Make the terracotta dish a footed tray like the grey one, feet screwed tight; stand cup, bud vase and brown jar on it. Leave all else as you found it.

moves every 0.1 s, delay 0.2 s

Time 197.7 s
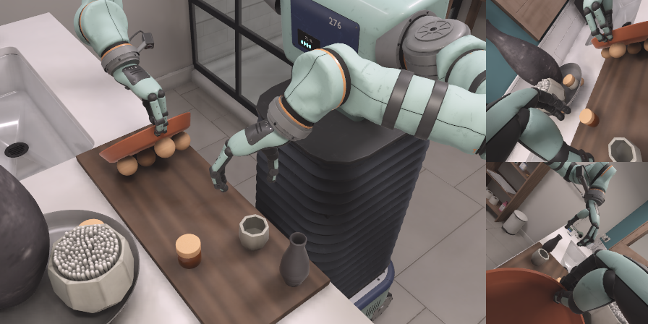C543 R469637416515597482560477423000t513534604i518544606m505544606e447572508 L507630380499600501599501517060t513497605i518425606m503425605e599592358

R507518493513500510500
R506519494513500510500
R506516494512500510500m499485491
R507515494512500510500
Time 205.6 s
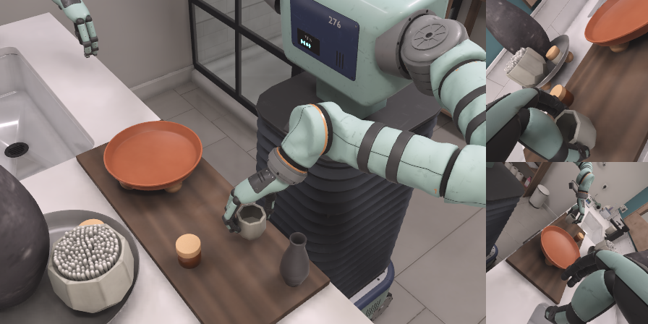C543 R424628473500600500556500417040t513513604i518566605m503566605e451571549 L504655390500600500593500536040t513488605i518436605m504434605e587606355

L468484539t501483497i499510498m500508498
L469484539t501484497
L469484538
L469484538i500509499
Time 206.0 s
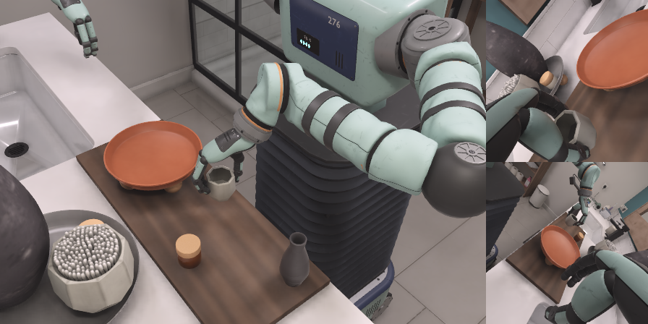C543 R423628473500600500556500417040t513513604i518566605m503566605e451571549 L489649406500600500593500536040t513488605i518436605m503435605e562604359

L469485538t501482497i500510499
L469485537
L470485536t501481497i499511498
L472487535t501482497i499510498
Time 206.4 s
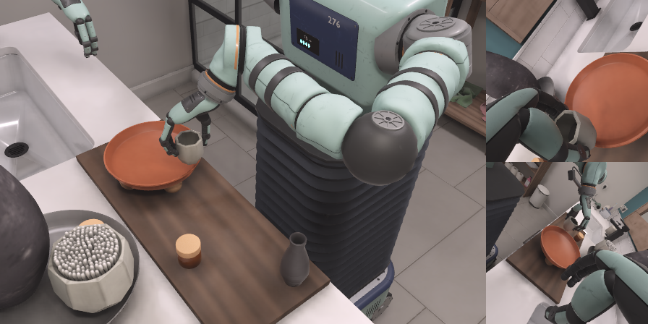C543 R423628474500600500556500417040t513513604i518566605m503566605e451571549 L476643421500600500593500536040t513488604i518436606m503435605e541599371

L477499528t501483497
L485511519i500509498
L493516508m500507499
L499516501
